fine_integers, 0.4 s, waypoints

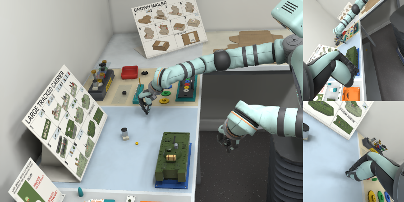R 728 -113 40, 0 0 -100, 89 -46 0, 0, tips 13 31 105, 13 47 105, 5 37 63. L 393 348 202, 0 0 -100, -52 85 0, 0, tips 17 -37 68, 15 -38 104, 5 -37 63. Base. Camera 422 1237 919, 17 -84 -52, -98 -15 -9
72846,-11289,4023,26780,16383,-39,0,1279,3136,10456,1348,4689,10542,524,3665,6292,39255,34769,20159,8543,-30219,-4,0,1732,-3705,6765,1485,-3837,10394,518,-3674,6279,0,0,0

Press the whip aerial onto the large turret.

72158,-9795,12079,26349,17060,-33,10,1278,3379,10353,1344,4511,10447,524,3661,6193,39231,34778,20169,8544,-30221,-4,0,1731,-3751,6776,1445,-3967,10458,520,-3673,6270,-1,17,1
